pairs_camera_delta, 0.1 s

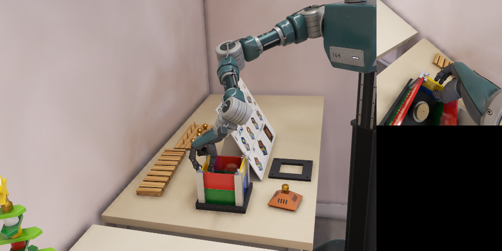R 52 135 1288, 6 92 38, -95 -7 31, 20, tips 15 29 125, 24 65 126, 6 64 125, -10 40 63, -22 40 56. Base. Camera 714, -9 -93 -36

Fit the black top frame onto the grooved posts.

position x=+0 y=+0 z=+0 grip=-1 thumb thumb_x=+0 thumb_y=+0 thumb_z=+0 index index_x=-1 index_y=-1 index_z=+0 middle middle_x=+0 middle_y=+0 middle_z=+0 ring ring_x=+0 ring_y=+0 ring_z=+3 little little_x=+0 little_y=+0 little_z=+2 | base forward=+0 left=+0 turn_left=+0.0
